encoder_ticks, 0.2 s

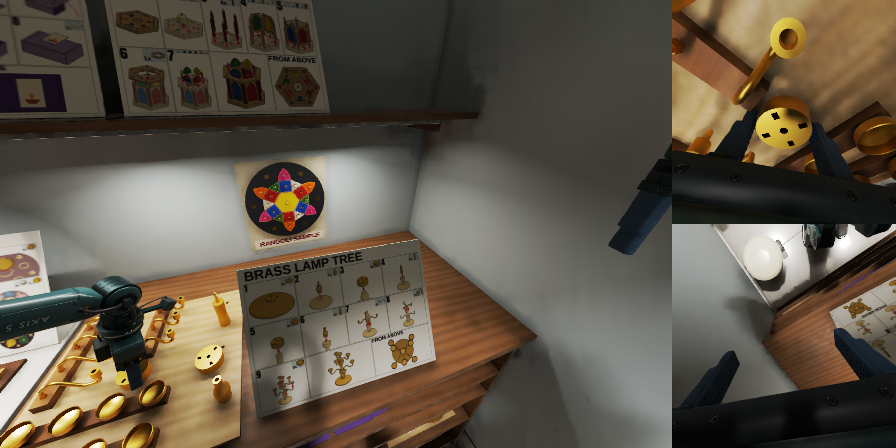R joints 157 70 -125 100 -64 115 -151, 349 -400 416, -1 0 -100, 0 100 0, 110. L joints 88 70 -116 92 -96 74 -17, 391 464 30, -16 15 -98, -66 -75 -1, 60. Torso joints 411. Base. Head 1 29. Camera 120 2 565, 87 2 -49, 2 -100 0
3831,2848,624,3191,1318,3360,333,110,3053,2848,725,3094,953,2889,1850,60,411,0,0,2048,2059,2380

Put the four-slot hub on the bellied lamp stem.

3831,2848,624,3191,1318,3360,333,110,3053,2848,725,3094,953,2889,1850,47,411,0,0,2048,2059,2380
